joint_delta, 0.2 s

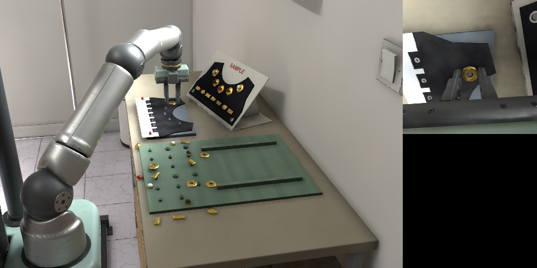R joints -45 48 25 56 -19 80 -24, 406 548 28, 0 0 -100, 100 0 0, 26. Torso joints 320. Camera 213 -959 671, 17 87 -45, 98 -19 0

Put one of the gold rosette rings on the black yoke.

R499502500497500501500515
